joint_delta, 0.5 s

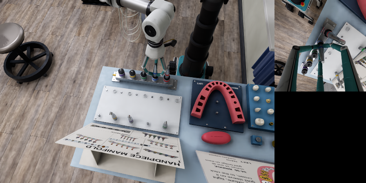R joints 47 61 -67 134 62 -91 67, 418 -230 85, 5 1 -100, 100 2 5, 13, tips 0 -11 198, 13 8 198, -11 6 198. Torso joints 489. Base. Camera 905 -146 868, -42 -17 -89, -22 97 -8

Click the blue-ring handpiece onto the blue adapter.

R496498497493497503497487t500513496i480489492m519489492 B500500500
